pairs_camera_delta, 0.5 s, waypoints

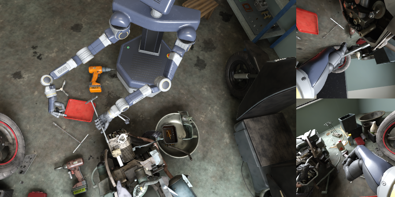R -523 102 1215, 66 58 47, -46 81 -35, 0, tips 21 44 80, 17 48 124, 6 43 75, -10 40 67, -22 39 60. L -331 203 1196, -62 60 -50, 46 -24 -86, 0, tips 54 -100 78, 23 -47 56, 5 -45 53, -12 -42 47, -29 -42 44. Base. Camera 1641, 11 -37 -92

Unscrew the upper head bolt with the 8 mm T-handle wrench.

R: position x=+0 y=+0 z=-1 rotation rx=-0.1 ry=-0.1 rz=+0.2 thumb thumb_x=+0 thumb_y=+0 thumb_z=+0 index index_x=+0 index_y=+1 index_z=+1 middle middle_x=+0 middle_y=+0 middle_z=+0 ring ring_x=+0 ring_y=+0 ring_z=+0 little little_x=+0 little_y=+0 little_z=+0 | L: position x=-4 y=-10 z=-1 rotation rx=+0.5 ry=+0.0 rz=+0.3 thumb thumb_x=+0 thumb_y=+0 thumb_z=+0 index index_x=+0 index_y=-3 index_z=-1 middle middle_x=+0 middle_y=-3 middle_z=-1 ring ring_x=+0 ring_y=-2 ring_z=-1 little little_x=+0 little_y=-1 little_z=-1 | base forward=+0 left=+0 turn_left=-0.1
